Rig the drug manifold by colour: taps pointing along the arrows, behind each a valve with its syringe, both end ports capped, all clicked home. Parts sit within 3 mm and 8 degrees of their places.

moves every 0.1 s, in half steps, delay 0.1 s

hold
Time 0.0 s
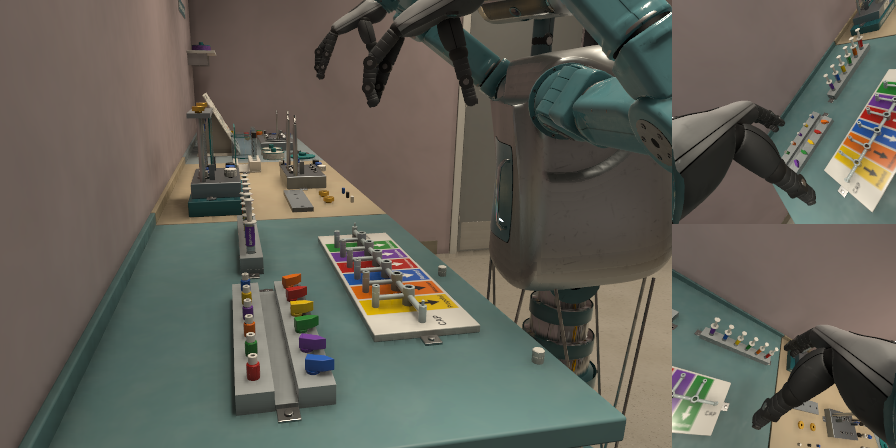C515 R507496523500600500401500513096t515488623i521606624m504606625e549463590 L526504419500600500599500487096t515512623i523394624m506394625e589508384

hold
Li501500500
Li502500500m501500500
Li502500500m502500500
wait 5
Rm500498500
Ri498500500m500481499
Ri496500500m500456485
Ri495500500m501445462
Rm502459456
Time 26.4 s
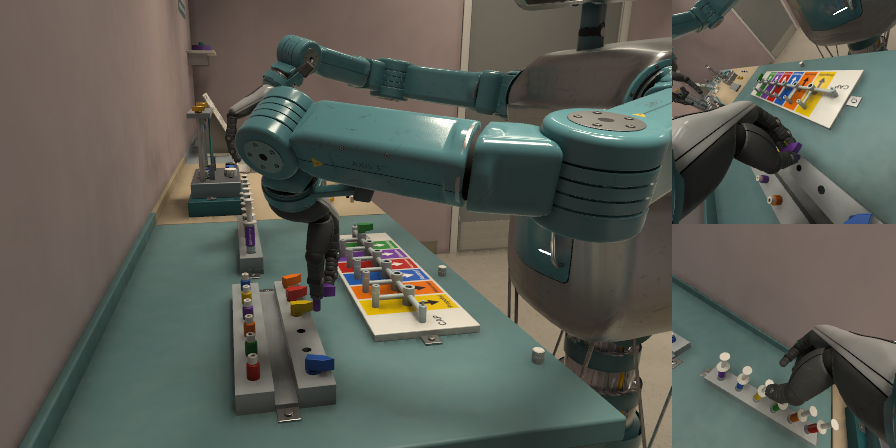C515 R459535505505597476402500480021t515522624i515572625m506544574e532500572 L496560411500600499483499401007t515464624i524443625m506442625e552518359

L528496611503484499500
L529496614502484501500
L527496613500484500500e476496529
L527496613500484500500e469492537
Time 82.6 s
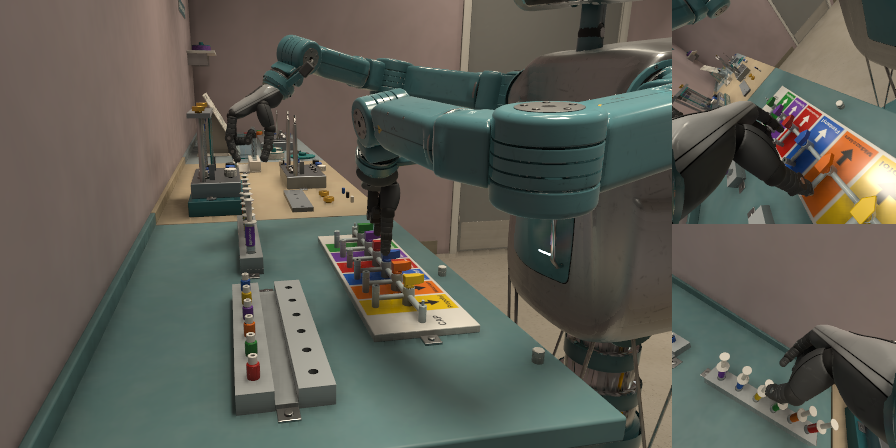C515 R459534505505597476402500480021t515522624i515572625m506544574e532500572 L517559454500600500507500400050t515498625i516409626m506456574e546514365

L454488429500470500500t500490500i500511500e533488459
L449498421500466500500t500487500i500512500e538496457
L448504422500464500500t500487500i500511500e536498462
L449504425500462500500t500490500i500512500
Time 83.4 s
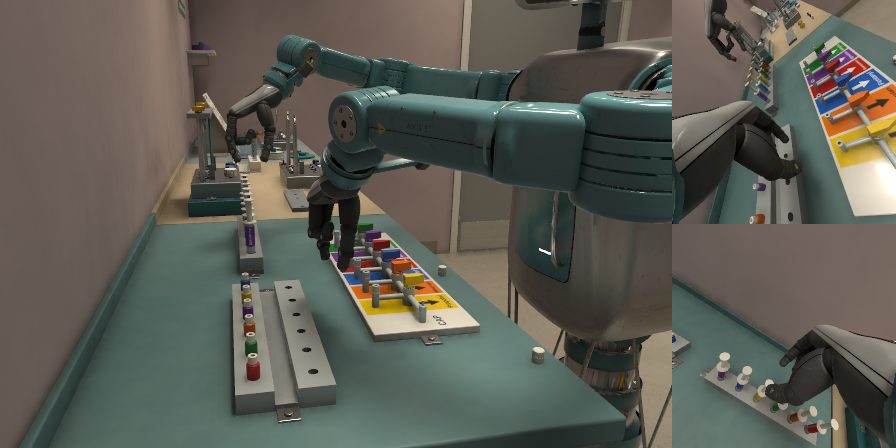C515 R459535505505597476402500480021t515522624i515572625m506544574e532500572 L497559424500600500556500417019t515478625i516431626m506457574e559513352

L454506431500464500500t500493498i500508498m500500499
L454506429500462500500t500499500i500501500m500500501
L452504428500462500500t500494499i500506499m500500499e510492491
L449504425498462499500t501489498i501510498m500500497
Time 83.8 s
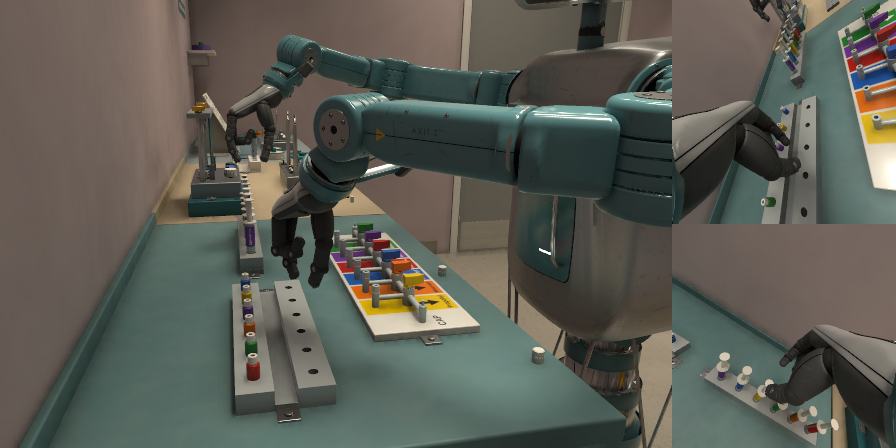C515 R459534505505597476402500480021t515522624i515572625m506544574e532500572 L487560409501600501576500435013t515474624i516435625m506457574e562512349

L448508422497464501500t500501501i499497501m500500501
L450512423499468502500i499493501m500500502
L459520435500474500500
L473526460500482500500t500503500
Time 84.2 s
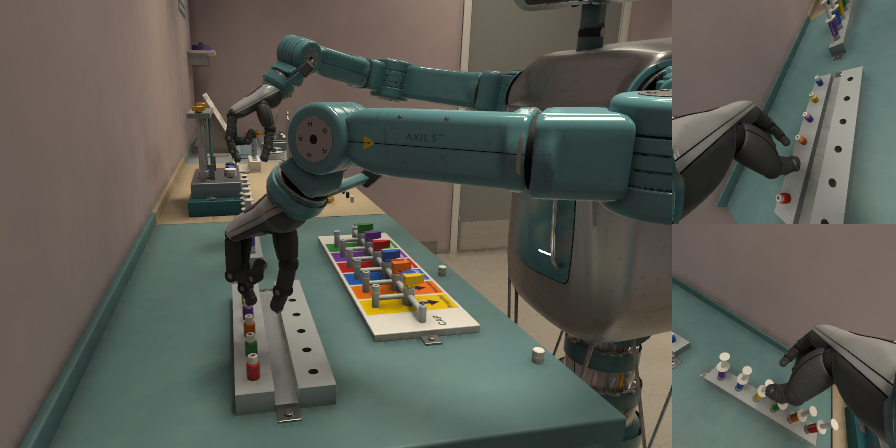C515 R459534504505597476402500480021t515522624i515572625m506544574e532500572 L476562393501600501589500455014t515474625i515433625m506457575e562513349

L487524482499490502500
hold
L500502500
hold
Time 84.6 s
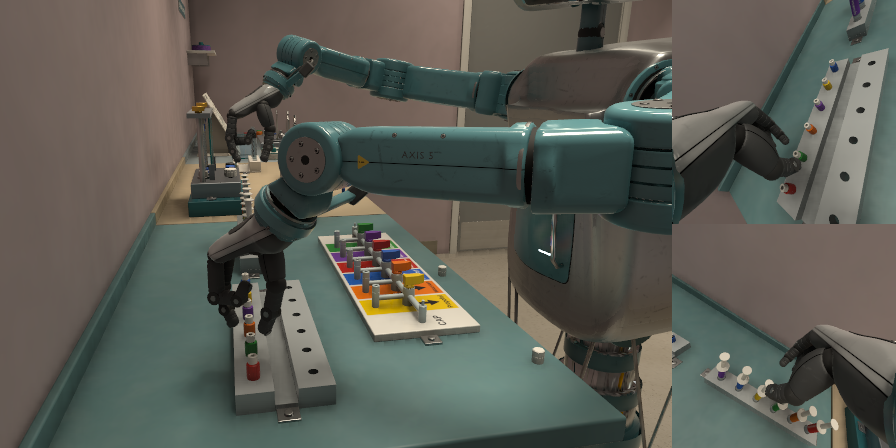C515 R459534505505597476402500480021t515522624i515572625m506544574e532500572 L475565391500600501591500459015t515475624i515432625m506457575e562514349

hold
L500508500498500499500
L502518501
L502532501
L502540501
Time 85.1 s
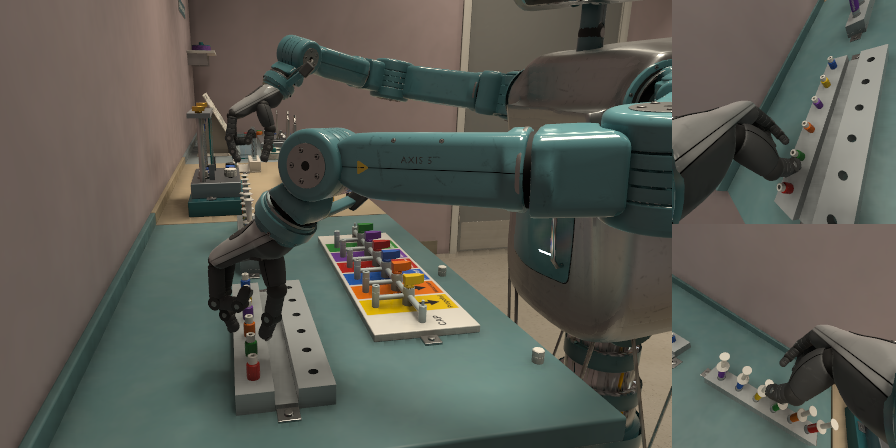C515 R459534505505597476402500480021t515522624i515572625m506544574e532500572 L475569391500600500591500459015t515475624i515432625m506457575e562515350

L500528500
L500510500
hold
hold
Lt500495500i500504500
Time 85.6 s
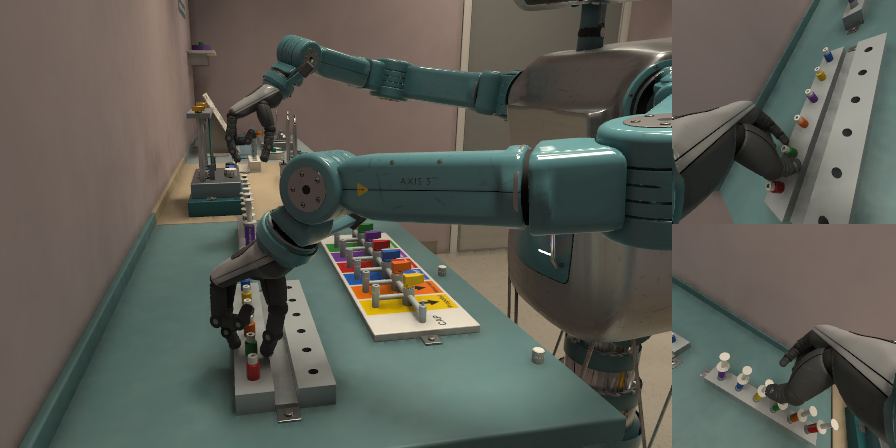C515 R459534505505597476402500480021t515522624i515572625m506544574e532500572 L475572391500600500591500459015t515475624i515432625m506457575e562517350

hold
Lt500495500i500504500
Lt500496500i500504500
Lt500496500i500504500
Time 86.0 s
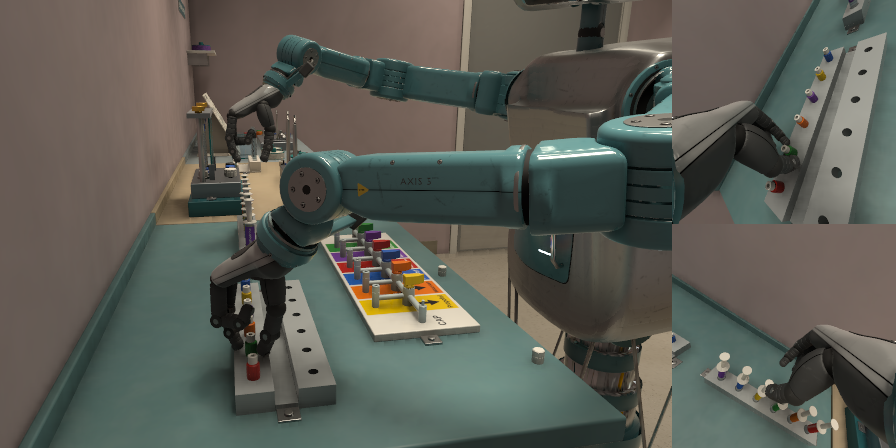C515 R459534505505597476402500480021t515522624i515572625m506544574e532500572 L475572391500600500591500459008t515469624i515436625m506457575e562517350

Lt500496500i500504500
Lt500496500i501504500
Lt500496500i501504500
Lt500497499i500504499
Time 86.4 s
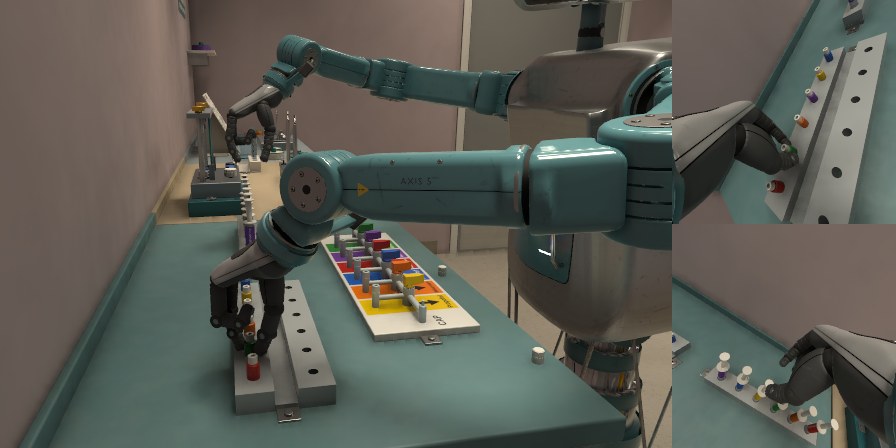C515 R459534505505597476402500480021t515522624i515572625m506544574e532500572 L475572391500600500591500459003t515466625i516440626m506457575e562517350

Lt501487495i502513495m500500497
Lt502478491i504521491
Lt502475490i504523490m500500497
L500492500t503476490i503523489m500500497
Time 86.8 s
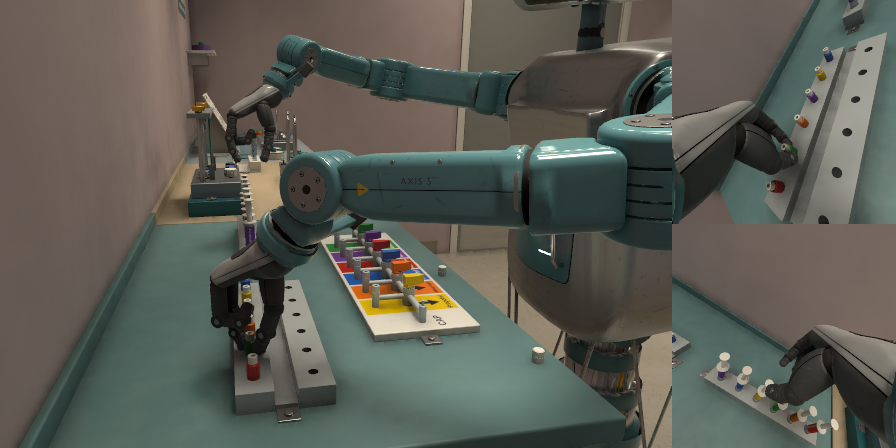C515 R459534505505597476402500480021t515522624i515572625m506544574e532500572 L475572391500600500591500459000t514463623i520442625m506457572e562517350

L499476502i500524489m500500497
L502462516t507477491m500500497e496478500
L509460538i503523489m500500497
L514468565
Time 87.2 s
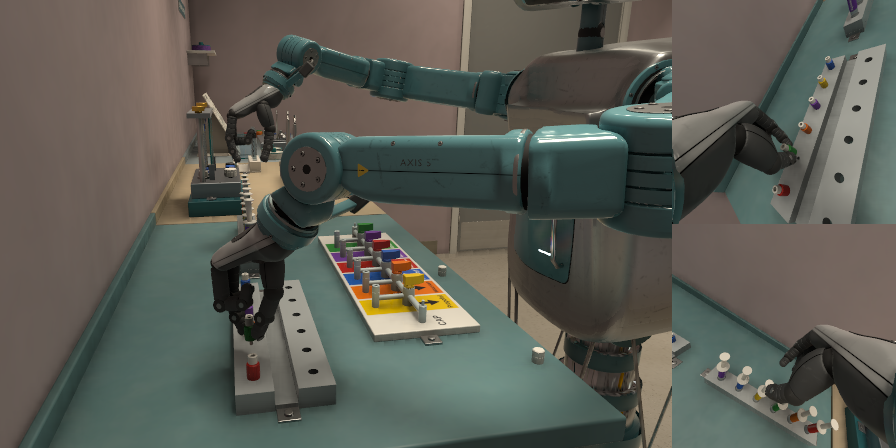C515 R459534505505597476402500480021t515522624i515572625m506544574e532500572 L476566394500600500591500459000t513464624i518442625m506456568e561514350

L519480591t507477490m500500497
L524488605
L526492611i500523489m500500497e464492531
L524492610
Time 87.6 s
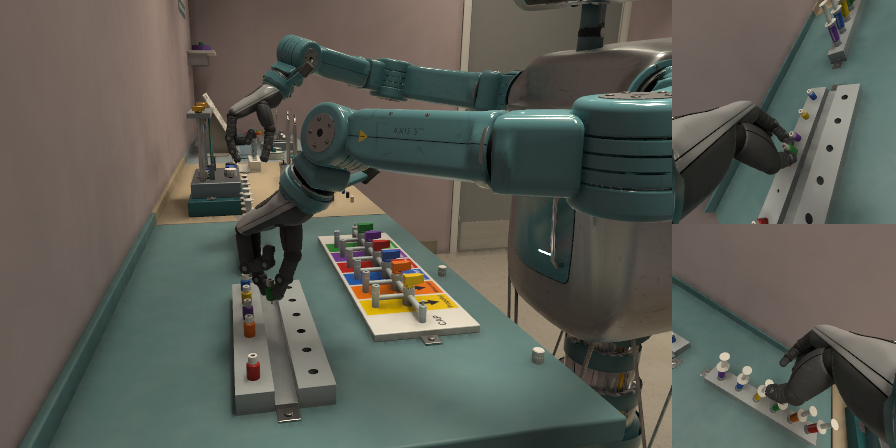C515 R459534505505597476402500480021t515522624i515572625m506544574e532500572 L480563415500600500591500459000t514463624i520442625m506456565e555512355

L524494610501500498500t508477490m500499498
L524494612
L524494610
L526494611e454494564
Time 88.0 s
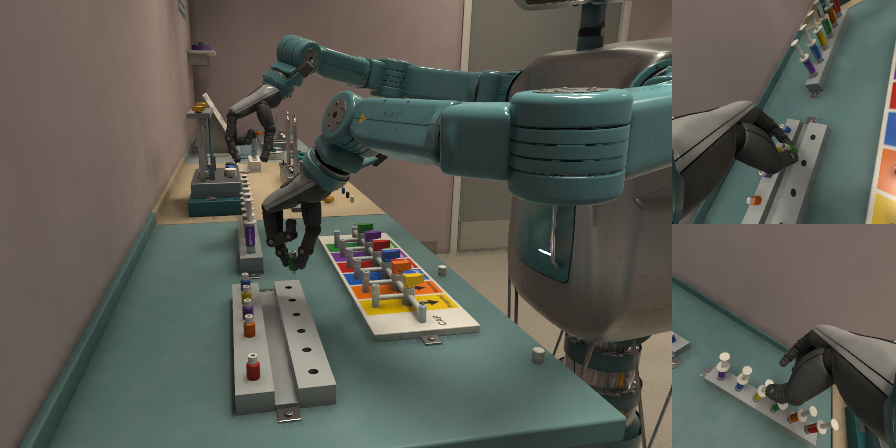C515 R459535505505597476402500480021t515522624i515572625m506544574e532500572 L486561439501600500591499459001t518464624i518442625m506455563e545512366

L524496610e456492571
L524494610e457496578
L524494610e462498584
L524494610e466498588
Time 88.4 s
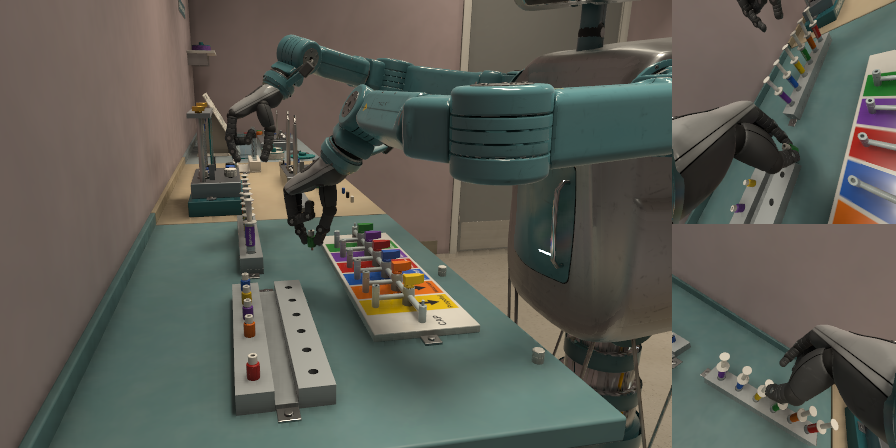C515 R459535505505597477402500480021t515522624i515572625m506544574e532500572 L491560462501600500591499460001t519464624i518442625m506455563e536511382

L524494610e472496594
L524494610e478496597
L524494610e484496597
L524498605e491500595
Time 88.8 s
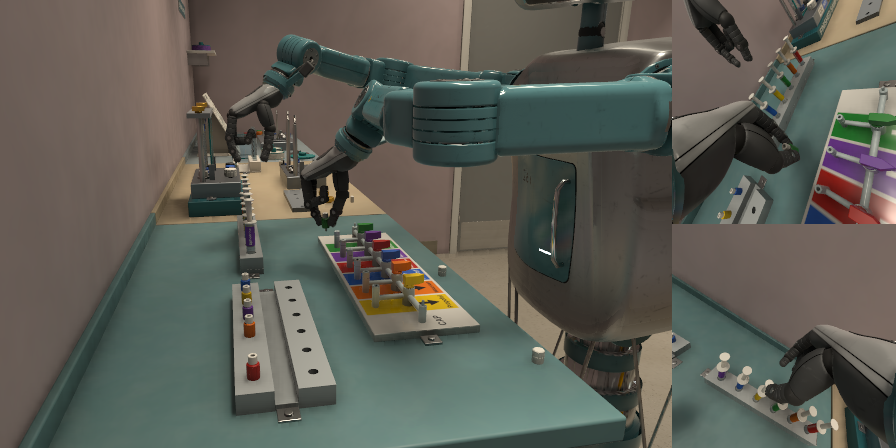C515 R459535505505597477402500480021t515522624i515572625m506544574e532500572 L496559486501600500591499459001t519464624i518442625m506455563e531510403

L522502598e498502594
L518510577e504506574
L511520545
L504520519
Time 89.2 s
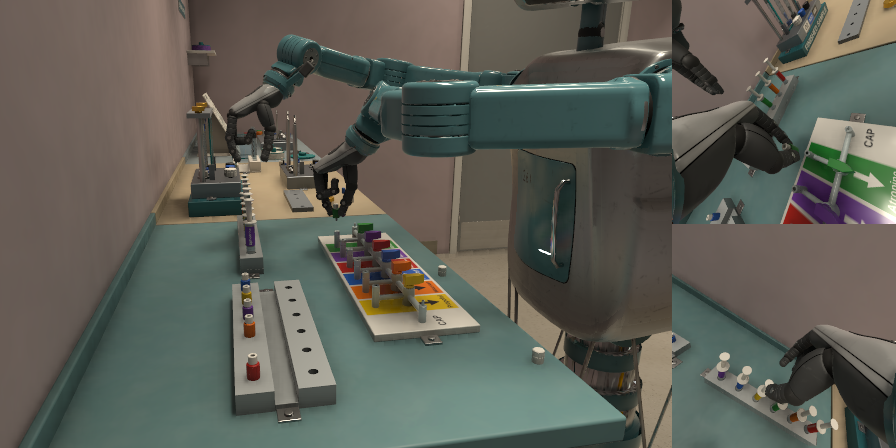C515 R459534505505597476402500480021t515522624i515572625m506544574e532500572 L500561502501600499591499460001t519464624i518442625m506455563e532511419

L502512507
hold
L500500500
Lt502476490
L500502496
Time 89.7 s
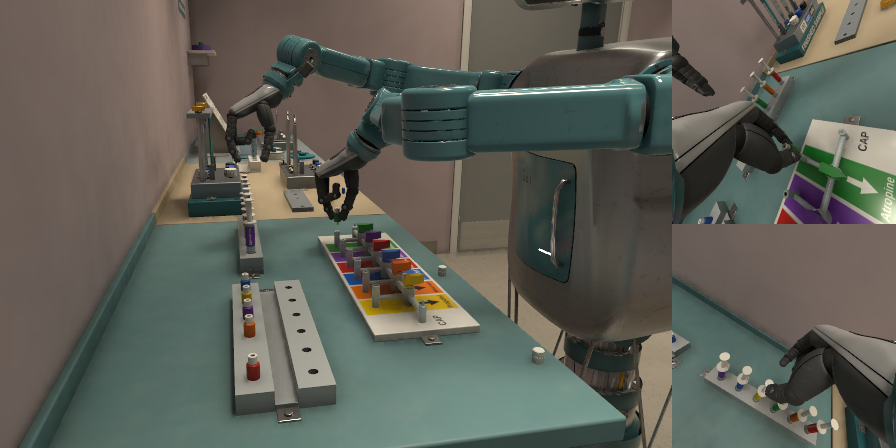C515 R459534505505597476402500480021t515522624i515572625m506544574e532500572 L500562503501600500591499459001t519464624i518442625m506455563e532512420

L498506493
L498510493
L501512498
L502512501
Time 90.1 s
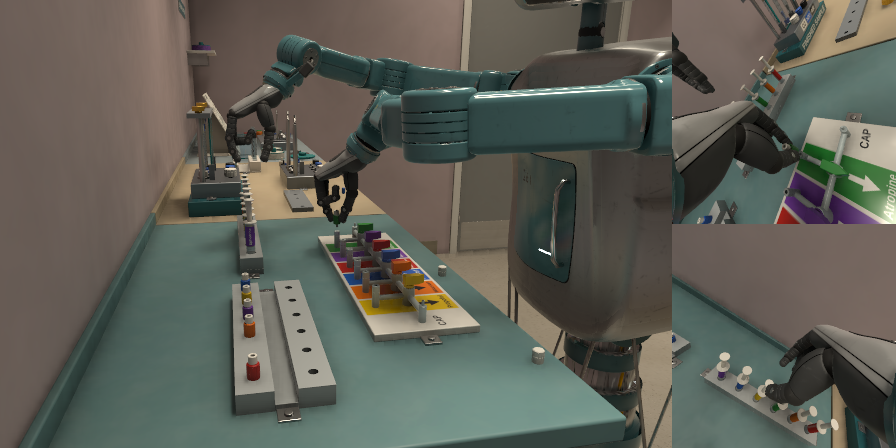C515 R459534505505597476402500480021t515522624i515572625m506544574e532500572 L500564502500600500591499459001t519464624i518442625m506455563e532513418

L500512500
L500510500
hold
hold
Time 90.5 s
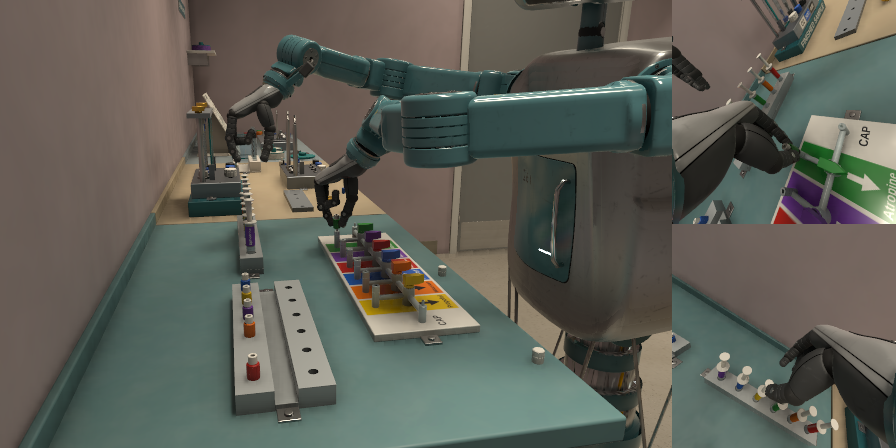C515 R459534505505597476402500480021t515522624i515572625m506544574e532500572 L500566502500600500591500459000t519464624i518442625m506455563e532514419

L500504500
hold
L500506500
L500508500
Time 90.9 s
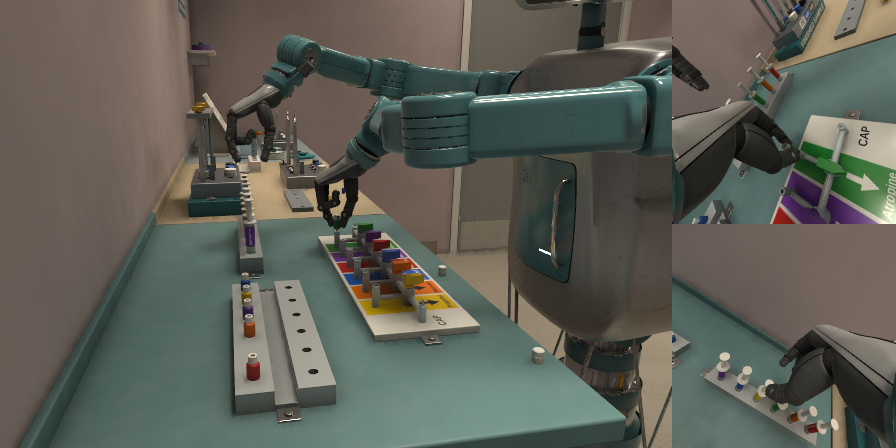C515 R459534505505597476402500480021t515522624i515572625m506544574e532500572 L500566502500600500591500459000t519464624i518442625m506455563e532514419

L501512498
L501514498t501476490
hold
L500510500
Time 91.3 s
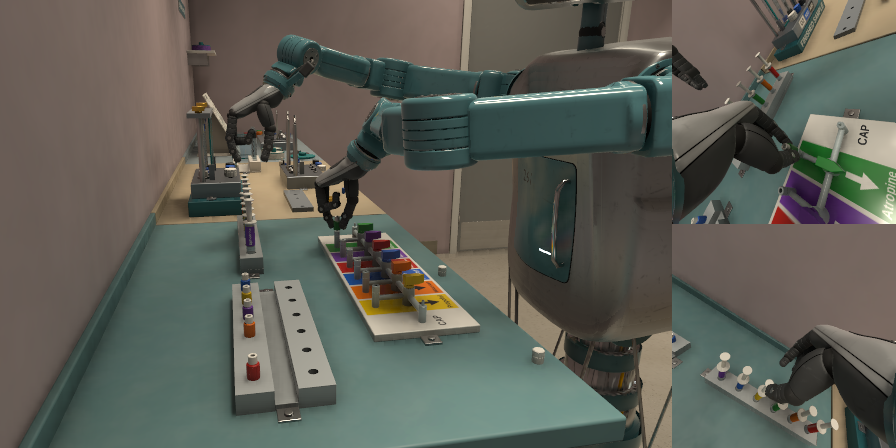C515 R459534505505597476402500480021t515522624i515572625m506544574e532500572 L500567502500600500591500459000t518464624i518442625m506455563e532515418

hold
hold
hold
Lt502488496i501512495
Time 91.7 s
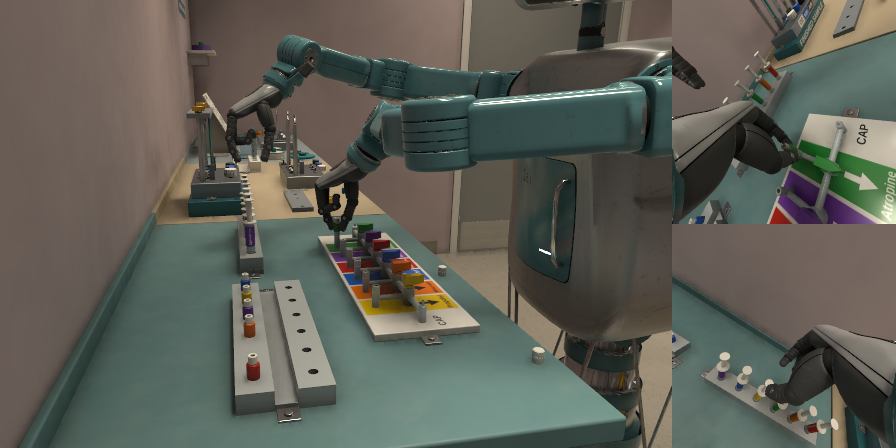C515 R459534505505597476402500480021t515522624i515572625m506544574e532500572 L500568502500600500591500459000t517464624i518442625m506455563e532515419

Lt501500500i499500500
L499502497t500501500i500499500
Lt500502500i500499500
Lt500502500i500499500
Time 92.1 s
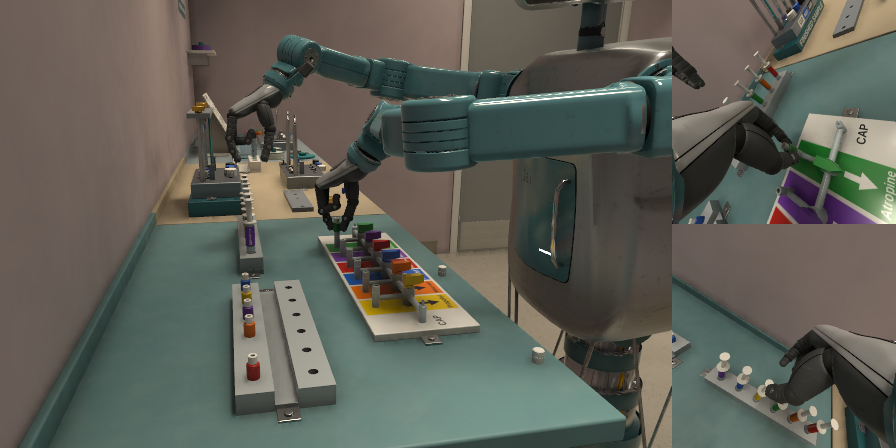C515 R459534505505597476402500480021t515522624i515572625m506544574e532500572 L500568502501600500591499459004t517466624i518439625m506455563e532515419

Lt500502500i500498500
Lt499508500i499492500m500501504
Lm500500506
Lt499506500i498496500m500500506
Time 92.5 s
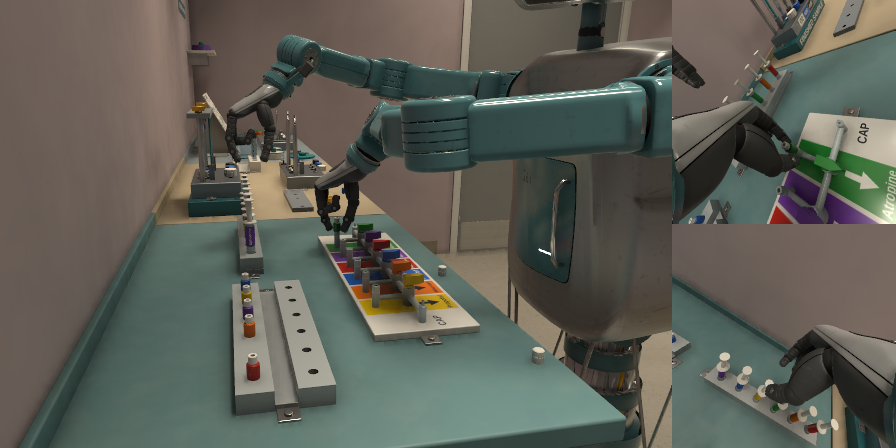C515 R459534505505597476402500480021t515522624i515572625m506544574e532500572 L500568502501600500591499459013t516472624i517433625m506456566e532516418

Lm500500506
Li499500500m500501505
L502498501
Lm500500502
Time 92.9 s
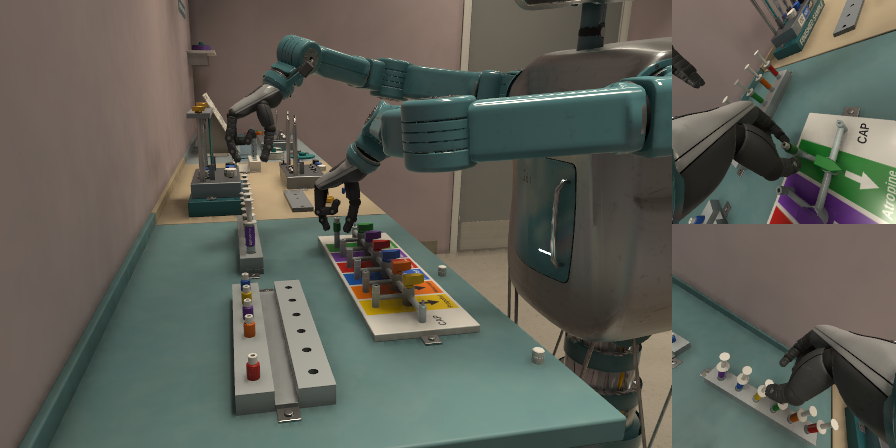C515 R459534505505597476402500480021t515522624i515572625m506544574e532500572 L500568502501600500591499459015t516474624i516432626m506457573e532515418

hold
L499488502
L499472502m500500501
L500460496
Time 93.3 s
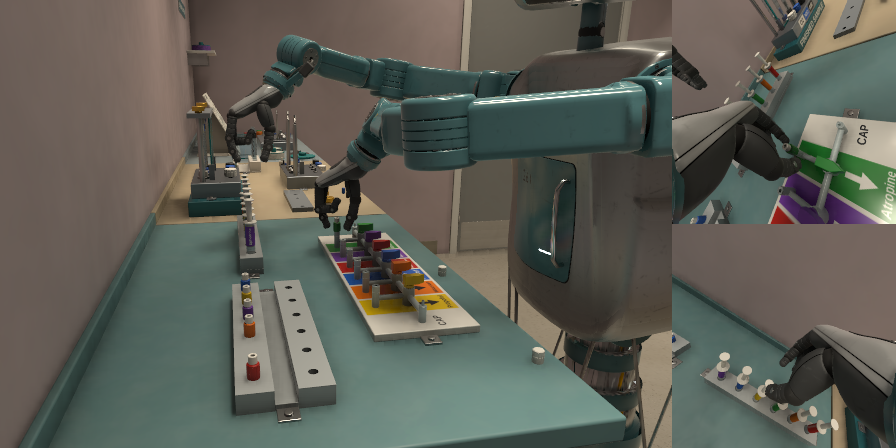C515 R459534505505597476402500480021t515522624i515572625m506544574e532500572 L500565502501600500591499459015t516475624i516431626m506457574e532514419

L496456488
L489462468e496474471
L478474440e495480445
L471488418e500492423
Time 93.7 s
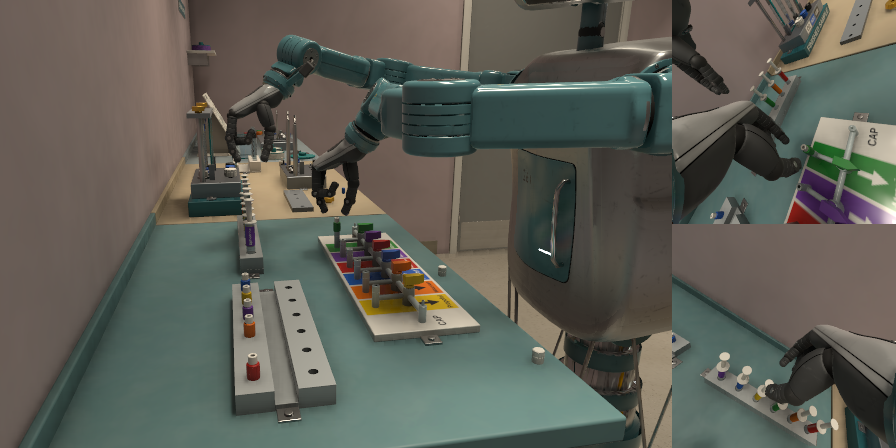C515 R459535505505597476402500480021t515522624i515572625m506544574e532500572 L498557495500600500591500459015t516475624i516431626m506457574e531509412

L468500404e505502410
L468506400500500500500e511504410
L466510399e516506412
L464508398e520504415
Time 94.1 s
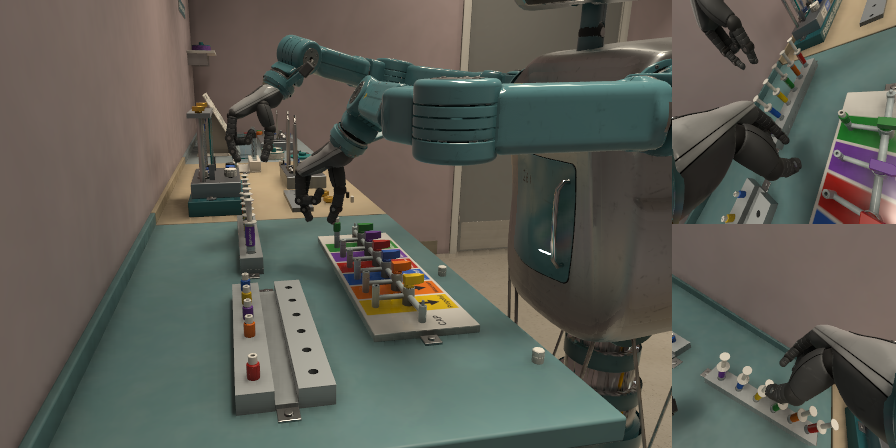C515 R459534505505597476402500480021t515522624i515572625m506544574e532500572 L491558474500600500591500459015t516475624i516431626m506457574e533510393

L464508398e524506421
L464508398e529506423
L464506398e531504430
L466508397e531504435
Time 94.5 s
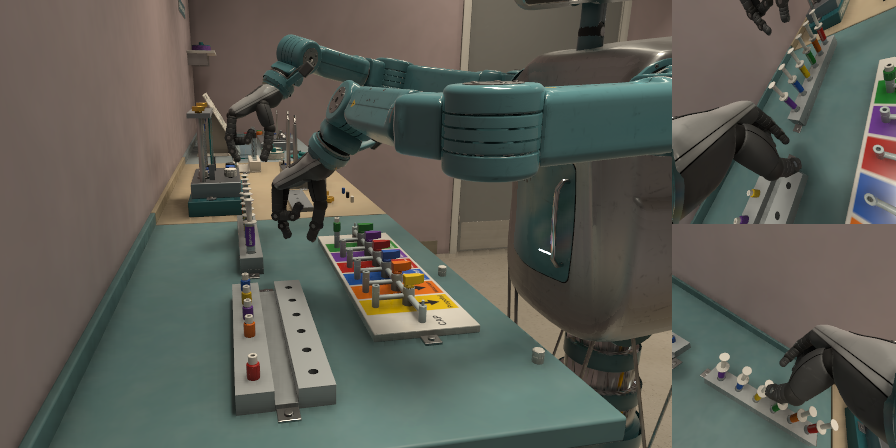C515 R459534505505597476402500480021t515522624i515572625m506544574e532500572 L483559453500600500591500459015t516475624i516431626m506457574e539511377

L464508398e534504440
L464508398e533504448
L466508399e533504453
L467510402e528506461
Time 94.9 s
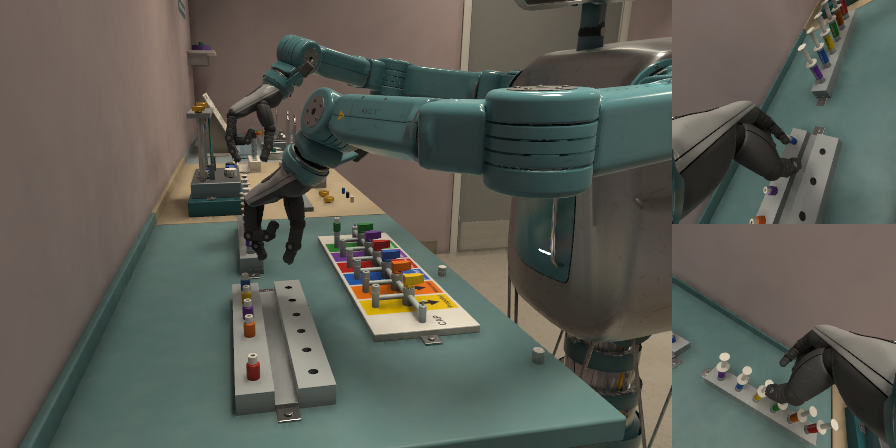C515 R459534505505597476402500480021t515522624i515572625m506544574e532500572 L476561431500600500591500459015t516475624i516431626m506457574e546512366

L469514409e525506469
L474522428
L484534458
L495544481
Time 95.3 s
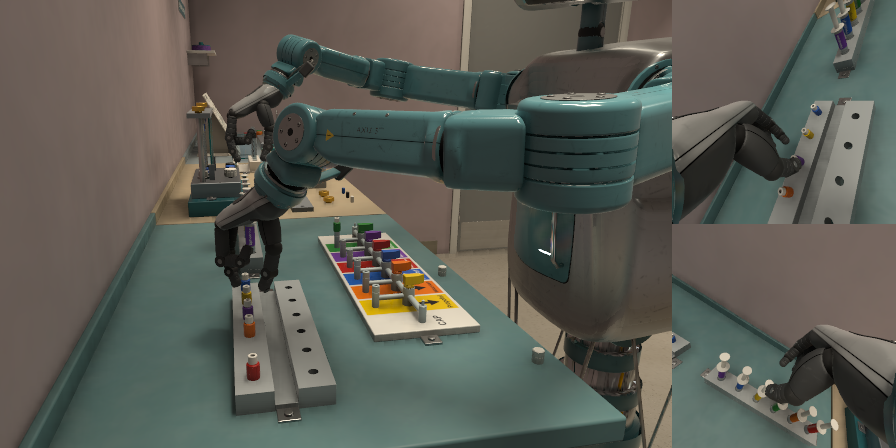C515 R459534505505597476402500480021t515522624i515572625m506544574e532500572 L470566416501600500591500459015t516475624i516431626m506457574e549514361

L498544495
L500532500
L502516501
L500504500
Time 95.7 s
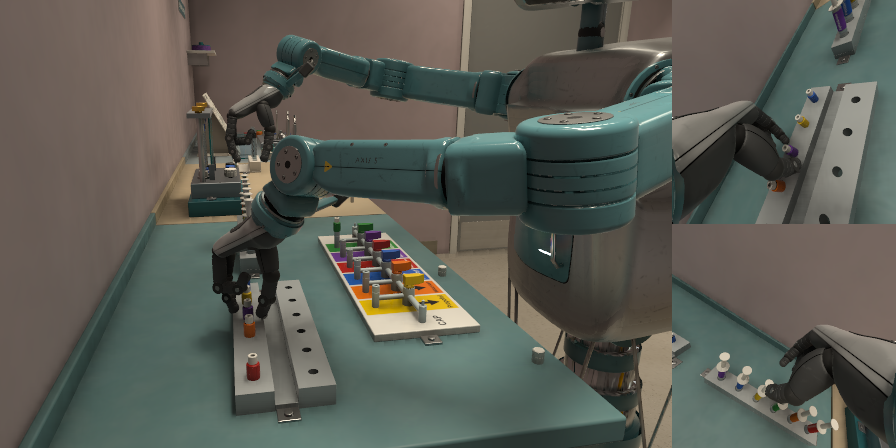C515 R459535505505597476402500480021t515522624i515572625m506544574e532500572 L470572415501600500591499459015t516475624i516431626m506457574e550518361

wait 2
Lt500496500i500505500
hold
Li500505500
Lt499497501i500506500
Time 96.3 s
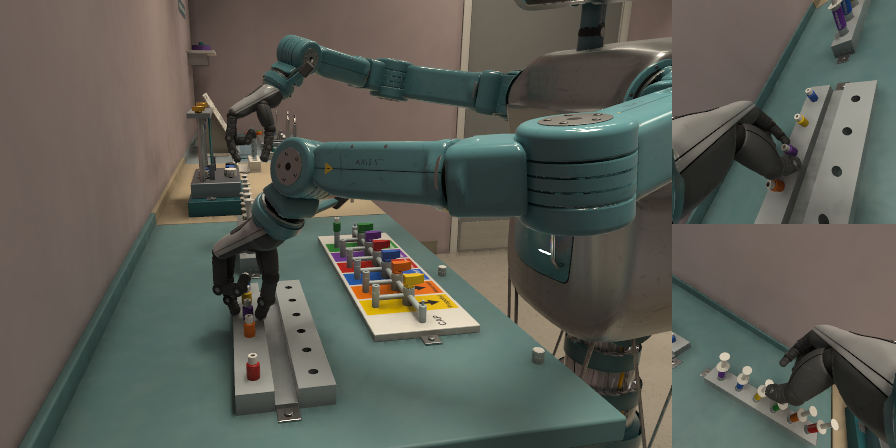C515 R459534505505597476402500480021t515522624i515572625m506544574e532500572 L470573415500600500591500459010t516471624i516435626m506457574e550518361

Lt499497500i500506500
Lt499496500i500506500
Lt500495500i501506500
Li500503500
